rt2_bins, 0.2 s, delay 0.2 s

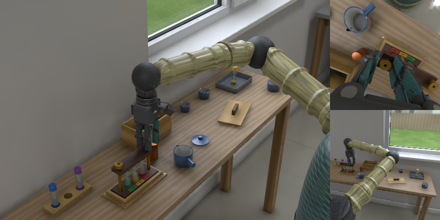R 705 -18 140, 1 0 -100, -6 100 0, 35. Camera 11 980 1001, 45 -72 -52, -85 -53 -1

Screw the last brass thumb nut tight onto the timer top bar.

0 128 128 128 128 128 128 176
